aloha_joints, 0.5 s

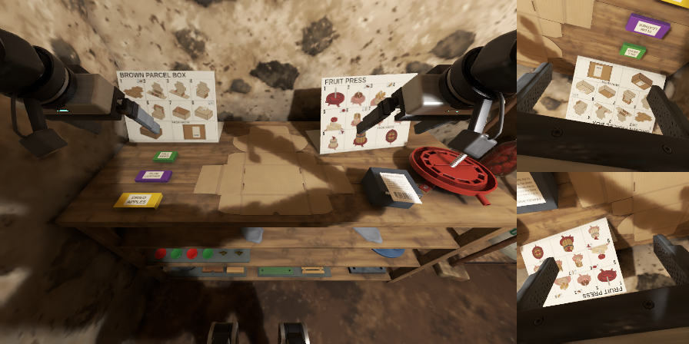R joints 81 69 -54 129 75 -95 55, 430 -270 1099, 57 0 -82, 0 100 0, 110. L joints 79 68 -52 129 75 -96 55, 430 270 1099, 57 0 -82, 0 100 0, 110. Torso joints 406. Base. Head 0 45. Camera 121 0 1281, 71 0 -71, 0 -100 0
[1.386, 1.192, -0.908, 2.249, 1.311, -1.667, 0.954, 1.00, 1.405, 1.202, -0.934, 2.255, 1.306, -1.650, 0.953, 1.00, 0.406, 0.000, 0.000, 0.000, -0.001, 0.786]

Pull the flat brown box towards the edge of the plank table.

[1.315, 1.031, -1.004, 2.080, 1.157, -1.611, 0.927, 1.00, 1.316, 1.116, -1.009, 2.072, 1.187, -1.556, 0.857, 1.00, 0.406, 0.000, 0.000, 0.000, 0.000, 0.785]
